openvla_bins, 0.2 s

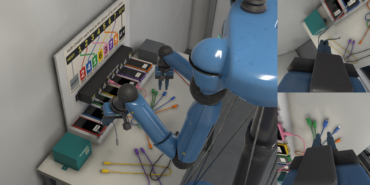R 132 -31 1928, -1 75 66, 100 1 0, 23. L -133 119 1453, -42 52 75, 87 0 49, 3. Base. Camera 2106, 1 -75 -66

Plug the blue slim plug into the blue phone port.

147 131 127 128 169 164 71 127 128 128 128 128 128 14 128 128 128
